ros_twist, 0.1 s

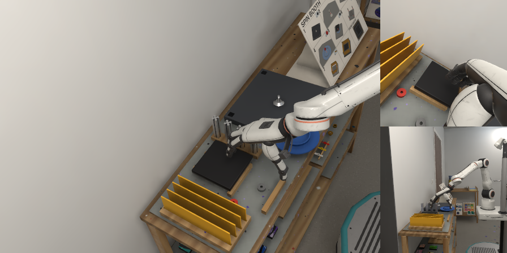R 549 382 114, 3 11 -99, 100 -1 3, 136, tips 21 -26 169, 30 158 171, 6 159 172, -18 160 167, -40 154 141. Base. Camera 158 1031 1159, 47 -48 -74, -81 -57 -15

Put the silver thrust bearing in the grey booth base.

twist: {linear: {x: -0.011, y: 0.003, z: 0.011}, angular: {x: 0.00, y: 0.00, z: 0.00}}
gripper: {position: 0.136}
thumb: {thumb_x: 0.000, thumb_y: 0.000, thumb_z: 0.000}
index: {index_x: 0.000, index_y: 0.000, index_z: 0.000}
middle: {middle_x: 0.000, middle_y: 0.000, middle_z: 0.000}
ring: {ring_x: 0.000, ring_y: 0.000, ring_z: 0.000}
little: {little_x: 0.000, little_y: 0.000, little_z: 0.000}
cmd_vel: {linear: {x: 0.000, y: 0.000}, angular: {z: 0.00}}
